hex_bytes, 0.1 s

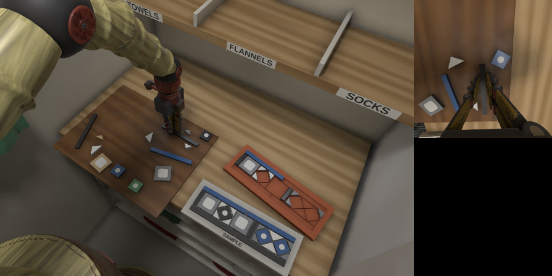R -95 813 588, -1 100 -1, 54 1 84, 17. Base. Camera 845, 3 83 56, 100 -3 0

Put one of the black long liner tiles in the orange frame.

800800800800800800EB1800800800
